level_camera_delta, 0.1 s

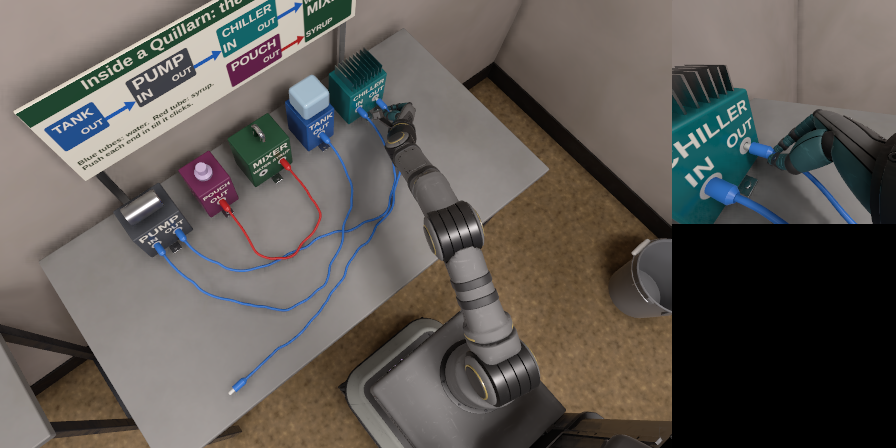R 157 1086 722, -46 68 58, 78 0 62, 0, tips 14 30 105, 15 46 106, 6 37 57. Base. Camera 1139, 2 94 35, 100 -2 0

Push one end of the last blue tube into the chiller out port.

R498501503508501507501t500510497i501489496m500500501 B500500500
